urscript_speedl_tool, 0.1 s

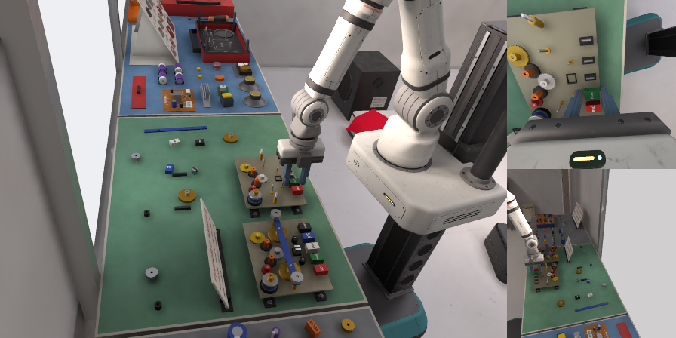R 181 683 807, 1 100 0, 98 -1 19, 35. Base. Camera 730, 7 63 77, 99 -10 0

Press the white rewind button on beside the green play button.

speedl(in_tool([0.018, -0.018, -0.075, -0.01, 0.00, -0.04]), a=5)
rq_move(173)
set_base([0.000, 0.000, 0.00])
